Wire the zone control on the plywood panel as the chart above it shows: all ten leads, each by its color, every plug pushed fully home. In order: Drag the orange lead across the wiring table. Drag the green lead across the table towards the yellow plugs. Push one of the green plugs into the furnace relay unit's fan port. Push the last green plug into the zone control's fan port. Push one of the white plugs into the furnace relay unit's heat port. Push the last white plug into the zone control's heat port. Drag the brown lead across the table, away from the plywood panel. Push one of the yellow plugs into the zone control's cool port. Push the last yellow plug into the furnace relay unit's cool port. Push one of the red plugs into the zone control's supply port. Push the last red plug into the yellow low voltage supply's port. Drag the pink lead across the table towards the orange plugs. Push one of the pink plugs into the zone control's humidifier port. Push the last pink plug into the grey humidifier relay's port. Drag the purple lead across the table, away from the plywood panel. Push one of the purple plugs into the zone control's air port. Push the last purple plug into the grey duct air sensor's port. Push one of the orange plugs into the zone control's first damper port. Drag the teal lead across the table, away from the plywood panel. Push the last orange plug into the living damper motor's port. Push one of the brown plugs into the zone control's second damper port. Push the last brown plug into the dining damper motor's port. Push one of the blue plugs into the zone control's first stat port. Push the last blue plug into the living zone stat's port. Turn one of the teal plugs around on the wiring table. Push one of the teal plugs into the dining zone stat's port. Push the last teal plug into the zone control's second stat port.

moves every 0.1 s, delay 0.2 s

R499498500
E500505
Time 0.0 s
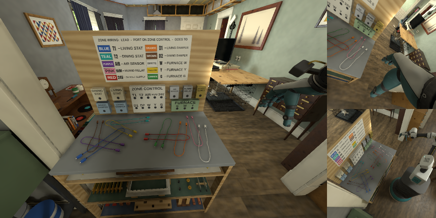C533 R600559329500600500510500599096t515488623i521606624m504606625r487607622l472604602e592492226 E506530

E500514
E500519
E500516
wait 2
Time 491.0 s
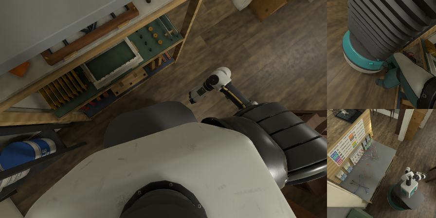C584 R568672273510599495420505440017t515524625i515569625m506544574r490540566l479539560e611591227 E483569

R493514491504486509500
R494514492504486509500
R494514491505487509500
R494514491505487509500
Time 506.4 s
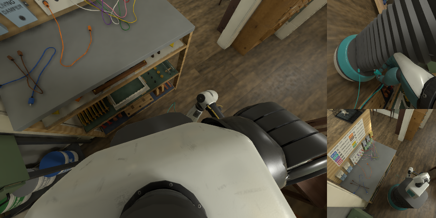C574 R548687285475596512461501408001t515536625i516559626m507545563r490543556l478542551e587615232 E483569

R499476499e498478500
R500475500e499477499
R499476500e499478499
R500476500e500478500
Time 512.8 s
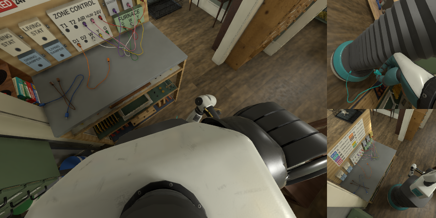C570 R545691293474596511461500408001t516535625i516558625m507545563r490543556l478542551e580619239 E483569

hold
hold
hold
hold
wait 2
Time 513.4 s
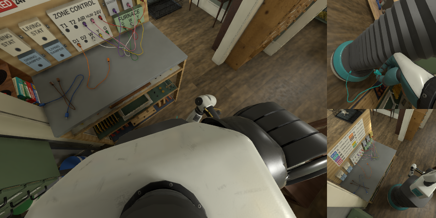C570 R545691293474596511461500408001t516535625i516558625m507545563r490543556l478542551e580619239 E483569

hold
hold
hold
hold
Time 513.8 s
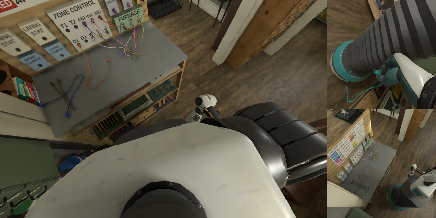C570 R545691293474596511461500408001t516535625i516558625m507545563r490543556l478542551e580619239 E483569

hold
Rt500513496
hold
hold
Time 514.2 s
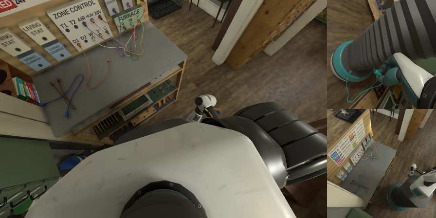C570 R545691293474596511461500408001t516535625i516558625m507545563r490543556l478542551e580619239 E483569

hold
hold
hold
hold
hold
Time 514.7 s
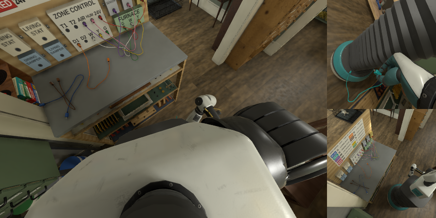C570 R545691293474596511461500408001t515535625i516558625m507545563r490543556l478542551e580619239 E483569

hold
hold
hold
hold
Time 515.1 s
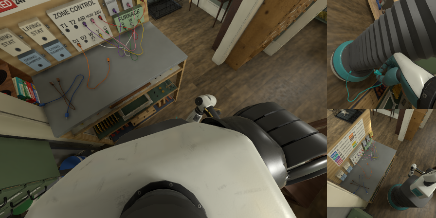C570 R545691293474596511461500408001t515535625i516558625m507545563r490543556l478542551e580619239 E483569

hold
hold
hold
hold
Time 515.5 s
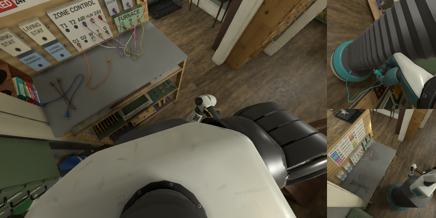C570 R545691293474596511461500408001t515535625i516558625m507545563r490543556l478542551e580619239 E483569

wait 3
R502491507498501500500
R504483513497502500500t502513496
R507473521496503500500
R507468523495503500500
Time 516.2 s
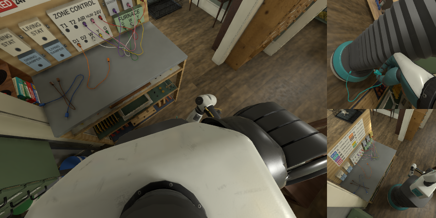C570 R546689294474596510460499408001t515535625i516558625m507545563r490543556l478542551e581619240 E483569

R508463525495503499500
R507460524495504499500
R506459523495504499500
R505458523495504500500
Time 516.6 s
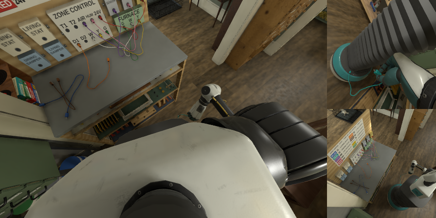C570 R549677303476597506457494410001t515535625i516558625m507545563r490543556l478542551e589615250 E483569

R503458522495503500500
R502458522495503500500
R501458521495503499500
R500458520496504499500
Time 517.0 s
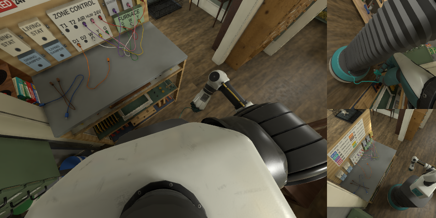C570 R551662311476597501452489413001t515535625i516558625m507545563r490543556l478542551e599606261 E483569

R499456519496504500500
R498456518497504501500
R497456517497504501500
R496457516497504501500
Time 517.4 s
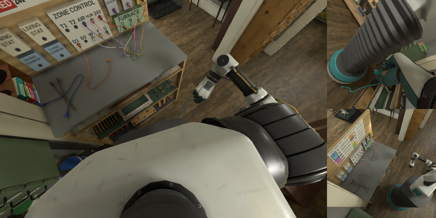C570 R551646318477597496448485416001t516535625i516558625m507545563r490543556l478542551e604598270 E483569

R494456516497504501500
R494455516498504501500
R493456514498505501500
R492456513498505502500
